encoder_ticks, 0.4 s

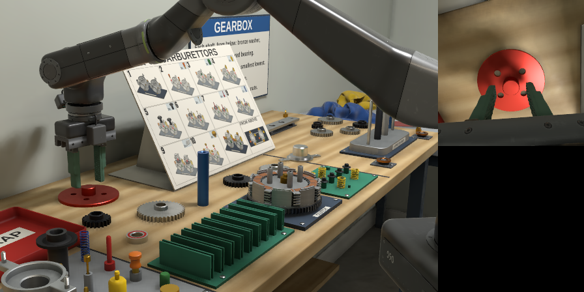R joints 28 71 36 0 73 20, 664 -402 34, 0 0 -100, -75 -66 0, 46. Torso joints 499. Base. Camera 544 720 394, -12 -96 -26, -99 12 1
2372,2855,2457,2050,2878,2278,46,499,0,0,2048

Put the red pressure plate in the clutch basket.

2372,2868,2461,2050,2862,2278,46,499,0,0,2048
